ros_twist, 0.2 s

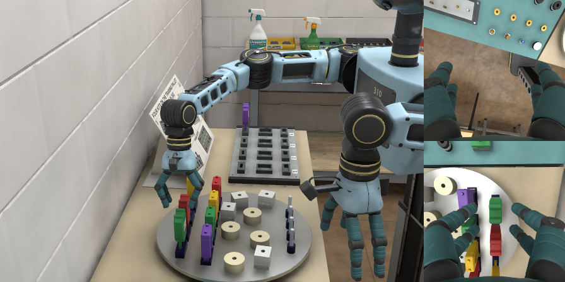R 596 -12 177, 5 22 -97, 96 -26 -1, 46, tips 19 -31 131, 19 31 131, -19 31 131, -19 -31 131. L 359 444 337, 0 0 -100, 0 -100 0, 112, tips 19 66 131, 19 -66 131, -19 -66 131, -19 66 131. Base. Camera 688 1088 843, -14 -90 -42, -99 16 -2

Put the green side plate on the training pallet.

right_twist: {linear: {x: -0.001, y: 0.002, z: 0.000}, angular: {x: 0.02, y: 0.00, z: 0.01}}
right_gripper: {position: 0.047}
right_thumb: {thumb_x: 0.000, thumb_y: 0.000, thumb_z: 0.000}
right_index: {index_x: 0.000, index_y: 0.000, index_z: 0.000}
right_middle: {middle_x: 0.000, middle_y: 0.000, middle_z: 0.000}
right_ring: {ring_x: 0.000, ring_y: 0.000, ring_z: 0.000}
left_twist: {linear: {x: -0.002, y: -0.002, z: 0.001}, angular: {x: 0.00, y: 0.00, z: 0.00}}
left_gripper: {position: 0.112}
left_thumb: {thumb_x: 0.000, thumb_y: 0.000, thumb_z: 0.000}
left_index: {index_x: 0.000, index_y: 0.000, index_z: 0.000}
left_middle: {middle_x: 0.000, middle_y: 0.000, middle_z: 0.000}
left_ring: {ring_x: 0.000, ring_y: 0.000, ring_z: 0.000}
cmd_vel: {linear: {x: 0.000, y: 0.000}, angular: {z: 0.00}}
